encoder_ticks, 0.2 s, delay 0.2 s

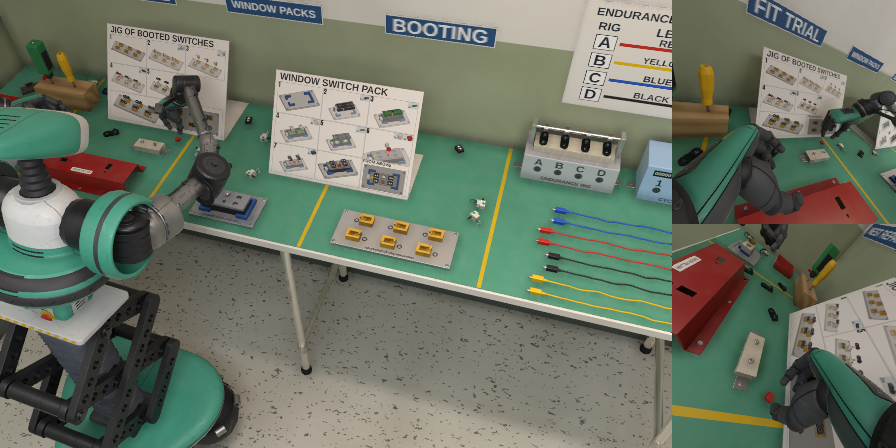R joints 88 11 -61 60 83 -72 -35, 634 46 55, 0 -1 -100, 25 97 -1, 16, tips 15 25 125, 15 68 125, 7 44 74, -10 40 66, -22 39 59. L joints 8 51 31 111 101 -74 25, 481 321 142, 0 -83 -56, -100 -1 0, 41, tips 15 -8 124, 15 -85 126, 6 -43 74, -10 -40 66, -21 -39 60. Torso joints 153. Base. Camera -606 -1040 1338, 60 28 -75, 36 -93 -6
3049,2174,1349,2731,2991,1225,1653,16,15,25,125,15,68,125,7,44,74,-10,40,66,-22,39,59,2135,2630,2403,3314,3198,1208,2336,41,15,-8,124,15,-85,126,6,-43,74,-10,-40,66,-21,-39,60,153,0,0,2048

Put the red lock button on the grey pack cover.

3023,2211,1334,2808,2932,1269,1781,16,15,25,125,14,67,125,7,43,74,-10,40,66,-21,39,59,2135,2630,2403,3314,3198,1208,2336,41,15,-8,124,14,-85,126,6,-43,74,-10,-40,65,-21,-39,59,153,0,0,2048
